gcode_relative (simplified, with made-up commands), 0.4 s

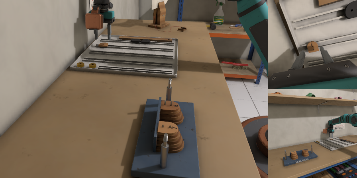R 947 -156 855, 0 0 -100, -100 -3 0, 52. Camera 589 957 1213, 16 -86 -48, -98 -18 1

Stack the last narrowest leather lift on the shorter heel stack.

G91 G1 X-1.0 Y2.1 Z-20.9
